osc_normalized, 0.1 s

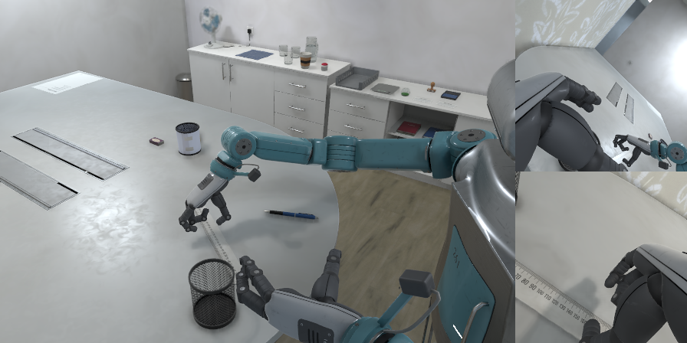R 672 -171 25, -7 11 -99, 88 48 0, 30, tips 16 16 107, 16 78 107, 6 44 74. L 479 187 269, 11 -99 -12, -99 -13 10, 96, tips 15 12 123, 21 -106 124, 4 -106 125. Camera 488 581 642, 7 -86 -51, -100 -7 -1

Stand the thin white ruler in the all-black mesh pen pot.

[-0.029, 0.003, -0.037, 0.000, 0.000, 0.000, 0.36, 0.000, 0.000, 0.000, 0.000, 0.000, 0.000, 0.000, 0.000, 0.000, 0.000, 0.000, 0.000, 0.000, 0.000, 0.000, -1.00, 0.000, 0.000, 0.000, 0.000, 0.000, 0.000, 0.000, 0.000, 0.000]
